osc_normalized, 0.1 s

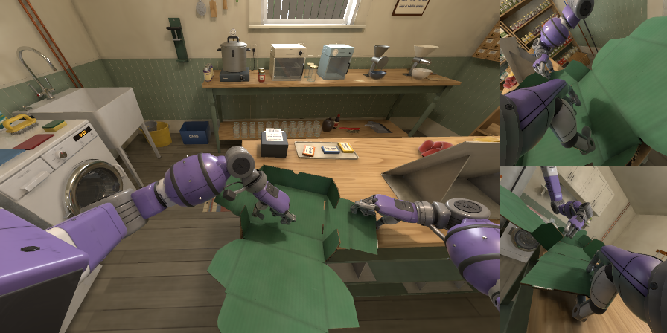R 522 -194 901, 3 53 -85, 4 85 53, 30, tips 16 16 107, 16 78 107, 6 43 75, -10 40 66. L 407 58 916, -5 0 -100, -9 100 0, 30, tips 16 -16 107, 16 -78 107, 6 -44 74, -10 -40 66. Base. Head 20 42. Camera 138 29 1379, 69 26 -67, 35 -94 0

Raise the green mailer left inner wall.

[0.000, 0.000, 0.000, 0.000, 0.000, 0.000, 0.38, 0.000, 0.000, 0.000, 0.000, 0.000, 0.000, 0.000, 0.000, 0.000, 0.000, 0.000, 0.000, 0.119, 0.005, -0.008, -0.001, 0.036, -0.001, 0.38, 0.000, 0.000, 0.000, 0.000, 0.000, 0.000, 0.000, 0.000, 0.000, 0.000, 0.000, 0.000, 0.000, 0.000, 0.000, 0.000, 0.000]
